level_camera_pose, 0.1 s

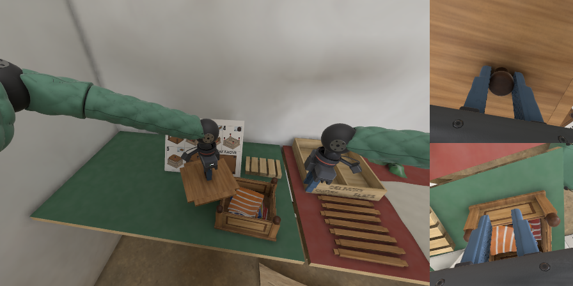R 334 508 426, -10 99 2, -21 0 -98, 26. L -30 543 511, 0 100 0, -32 0 95, 27. Camera 732, 0 60 80, 100 0 0
R584627356490599502479500402026 L492636378500600500468500595027

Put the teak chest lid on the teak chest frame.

R584627357 L497636376501600500459500591000
